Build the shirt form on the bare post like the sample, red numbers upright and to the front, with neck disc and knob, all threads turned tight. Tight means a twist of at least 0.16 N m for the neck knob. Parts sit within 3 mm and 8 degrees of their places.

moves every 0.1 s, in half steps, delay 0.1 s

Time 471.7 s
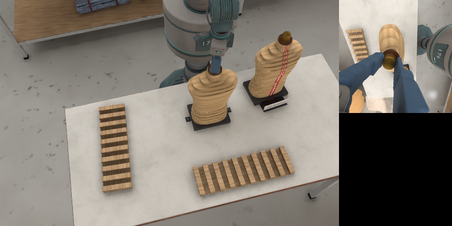C562 R531730422499600500537501593030e527601492

R511498498500618500500
R508498497500618500500
R507498494500618500500
R504498495498618499500
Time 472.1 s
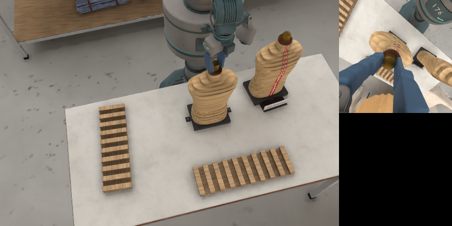C562 R533730419499600500594501534030e528602490

R502498494498614499500
R501498498500588500500
R501498503500560500500
R502498505500544500500
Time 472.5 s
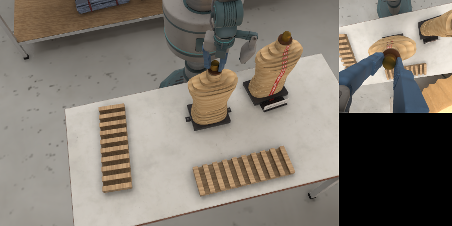C562 R533730416499600500594500465029e528603488

R502498505500540500500
R502498505500540500500
R502498505500540500500
R502498505501540498500
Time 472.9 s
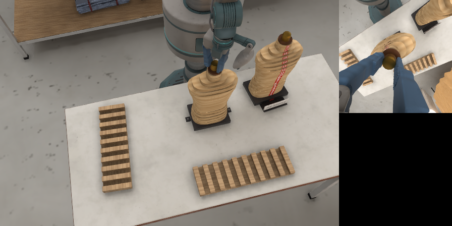C562 R532730415499600500580500440029e528603488

R502498505501540498500
R502498505500542500500
R502498505500542500500
R502498507500540500500
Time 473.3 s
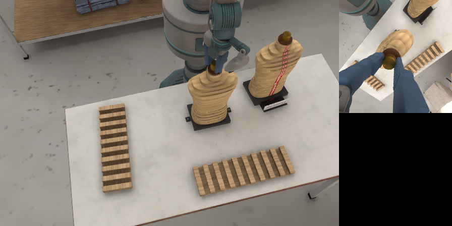C562 R531730415499600500560500420029e528603487

R502498507500540500500
R502498507500540500500
R502498507500540500500
R502498507500540500500
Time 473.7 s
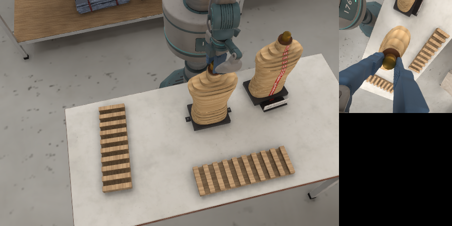C562 R530730414499600500536500407029e527603487

R502498507500540500500
R502498507500540500500
R502498507500546500500
R499498508500572500500
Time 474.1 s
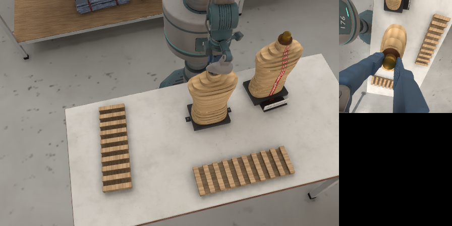C562 R529730414499600500508500400029e527603486

R495498509500600500500
R494498510500616500500
R495498513500616500500
R497498514499608502500
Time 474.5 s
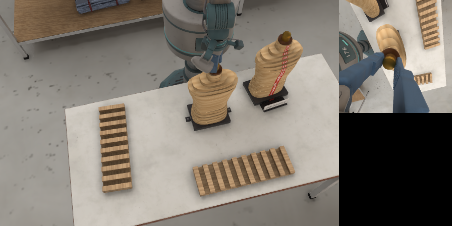C562 R527730415500600500442500419029e526603487

R499498514499598502500
R502498511499578502500
R503498510499556502500
R504498506499530502500
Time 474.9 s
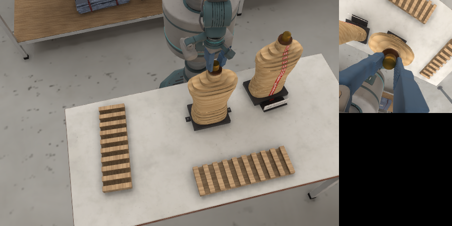C562 R525730418500600500405500469029e526602489

hold
hold
R501496503500500500500
hold
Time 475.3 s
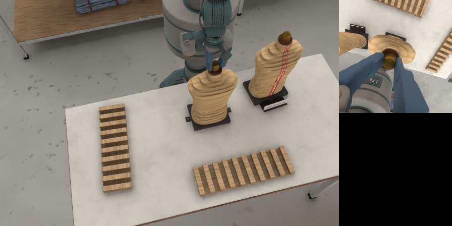C562 R525730418500600500403500478029e526602489

hold
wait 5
R501496503500500500513
R501498503
hold
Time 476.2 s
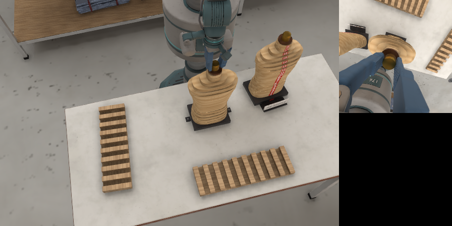C562 R525730418500600500403500478041e525602489

R503498503499500502500
hold
R501498503
R499498502
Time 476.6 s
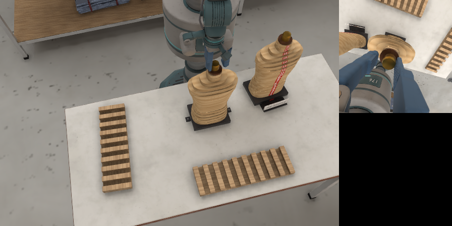C562 R525730418499600500402499478042e526602489

R498498499500488500500
R497498497500470500500
R498498493500448500500
R504498491500428500500
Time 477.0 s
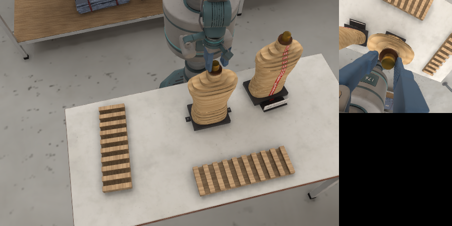C562 R525730417499600500409500459042e525603488

R511498489501408498500
R515498489501396498500
R516498491500390500500
R519498496498388499500
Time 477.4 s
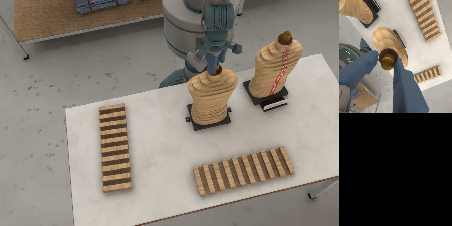C562 R527730414499600501458500409042e526603485

R520496499499386497500
R520496504501386498500
R519498507500388500500
R517500511500388500500
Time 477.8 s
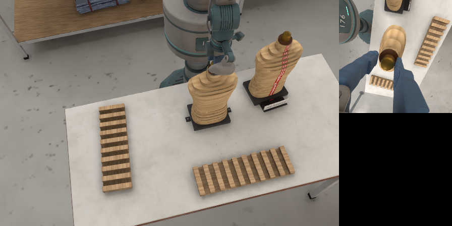C562 R531730414499600500537501407042e528603486

R516498515501388498500
R513496516501388498500
R510498519501388498500
R507498522501386498500
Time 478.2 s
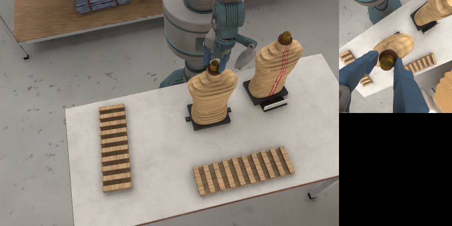C562 R534730417499600500593501463042e528603488

R502498522501386498500
R498496521501388498500
R494498521500388500500
R491498518500388500500
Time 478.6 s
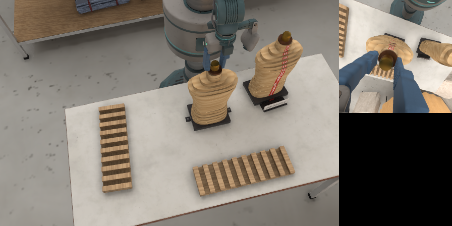C562 R534730421500600500591500542042e528602491

R489498517500388500500
R485498516503388499500
R482498512503386499500
R480498507500386500500
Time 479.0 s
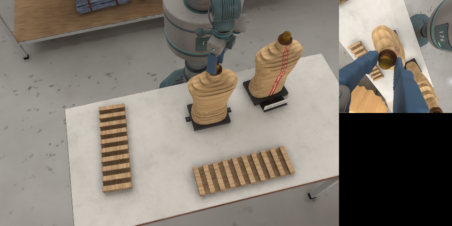C562 R531730424500600500532500595042e527601493

R481498504500388500500
R480498501500388500500
R481498495500388500500
R484498492500388500500
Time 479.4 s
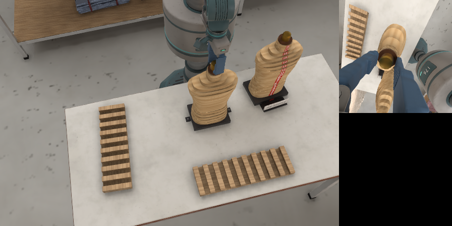C562 R527730423500600500453500588042e526601493

R487498490500392500500
R489498489500402500500
R495496490500418500500
R501496492500438500500
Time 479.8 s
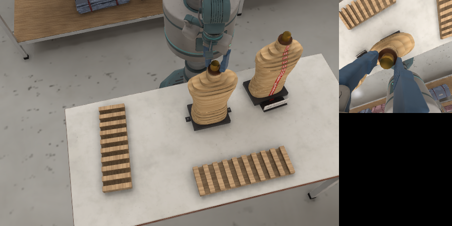C562 R525730421500600501407500537042e525602491

R504498495500462500500
hold
hold
hold
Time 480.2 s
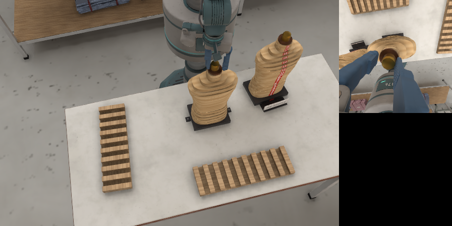C562 R525730420500600501402500521042e525602490

R502498501498500499460
R504498501498500499460
R504498501500500500460
R503498503500504500465
R502498505500518500500
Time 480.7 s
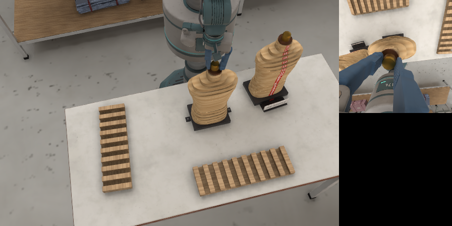C562 R525730420500600500402500521031e526602490

R503498508500538500500
R505498510500562500500
R506498511499582502500
R508498512499596502500
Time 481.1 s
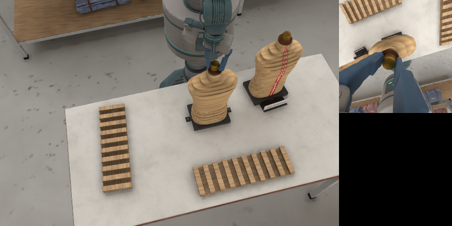C562 R526730421500600500414500552031e526602491

R511498511500606500500
R513498511500612500500
R514498508500614500500
R513498505500614500500
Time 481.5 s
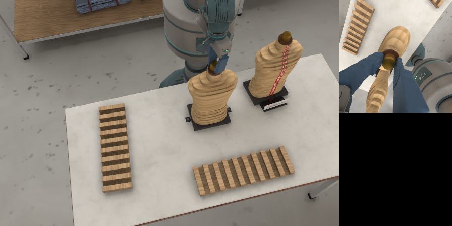C562 R529730422499600500474500597031e527601492

R514498503500614500500
R512498502500612500500
R511498500500612500500
R510498497500614500500
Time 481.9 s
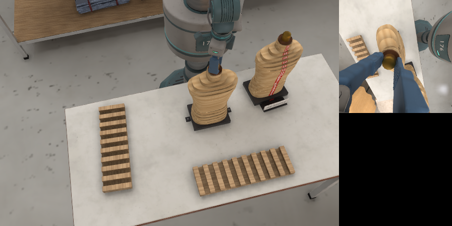C562 R532730421499600500552500585031e527602491

R508498497500614500500
R506498496498614499500
R502498494499610502500
R501498498499586502500
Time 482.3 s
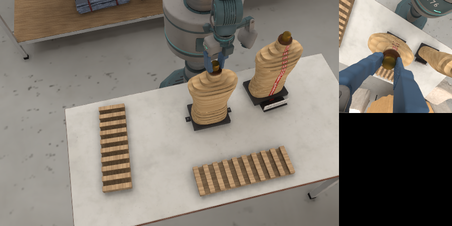C562 R533730419500600500598500521031e528602489

R501498503500556500500
R500498504500542500500
R500498504500538500500
R500498504500538500500
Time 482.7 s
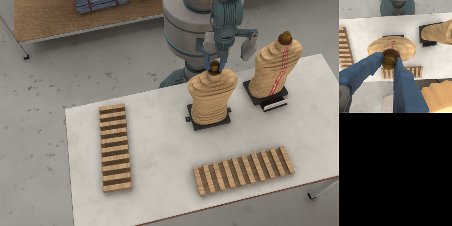C562 R533730417500600500598500480031e528602488

R500498506502538501500
R500498506502540501500
R500498506502540501500
R500498504502538501500
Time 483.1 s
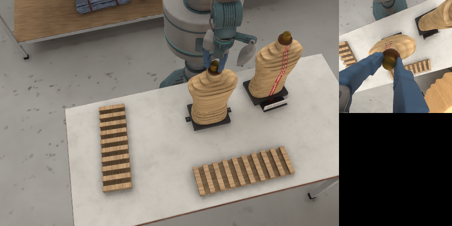C562 R533731416500600500589500454031e528603488

R499498504502538501500
R499498504500538500500
R499498504500544500500
R495498502502568501500
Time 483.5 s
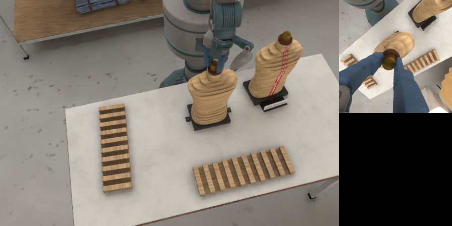C562 R532731415500600500573500432031e528603487

R491498501502596501500
R489498502502610501500
R488498504501614503500
R488498508501614503500
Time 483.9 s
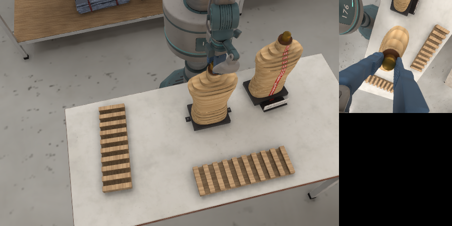C562 R530731414500600500515500401031e527603486

R487498510501614503500
R489498513502614501500
R492498516502612501500
R493498517501604503500
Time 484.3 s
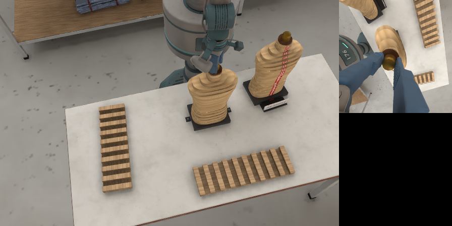C562 R527731415500600500438500422030e526603487

R495498517502594501500
R499498514502574501500
R501498513500552500500
R503498510500528500500
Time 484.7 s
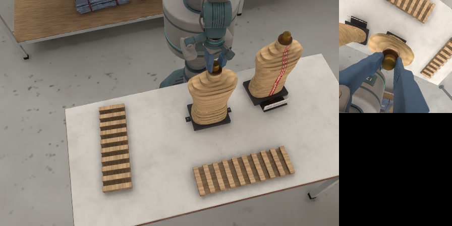C562 R525731417500600500404500471030e526602488

hold
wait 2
R501498503500500500500
hold
hold
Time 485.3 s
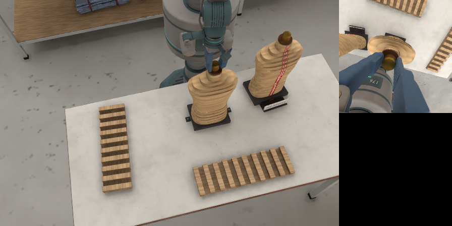C562 R525731417500600500402500480030e525602488

hold
R503498503500500500511
R502498505
R502498505502498501500
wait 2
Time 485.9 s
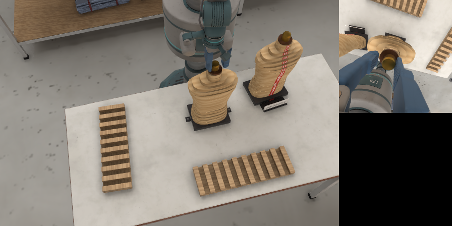C562 R525731418500600500402500479042e526603488

R499498502
R497498501500494500500
R497498497500476500500
R498498493500454500500
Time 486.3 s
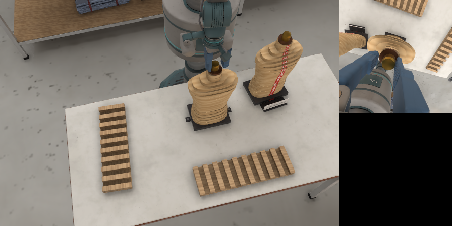C562 R525731418500600501403500476042e525603488

R504498491498432499500
R508496490498414499500
R513496490500400500500
R516498491500390500500
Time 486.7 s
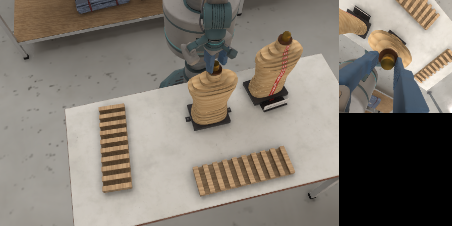C562 R526730415500600500428500431042e526603486

R517500494501386498500
R518498498501386498500
R519496501501388498500
R519496505498388499500
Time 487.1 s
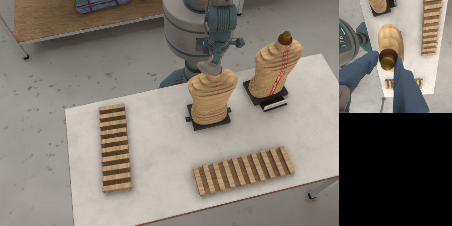C562 R529731414499600501501501400042e527604485

R520498510498388499500
R518498514501386498500
R515498517501386498500
R510498519501388498500
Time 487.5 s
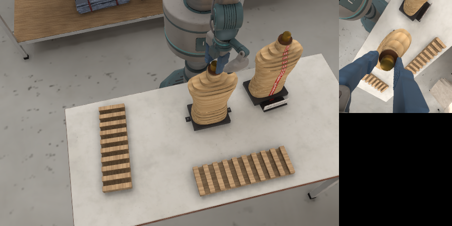C562 R533731415499600500574501432042e528603487

R507498522501388498500
R503498520500388500500
R501498520500386500500
R496498522501386498500
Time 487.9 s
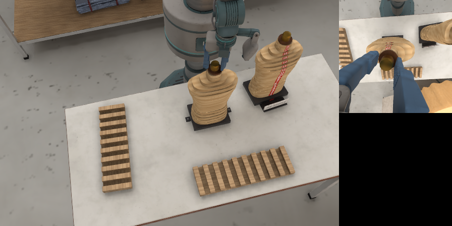C562 R534731419499600500600501506042e528602490

R492498520501386498500
R488498519500388500500
R485496516502388501500
R483496511502388501500
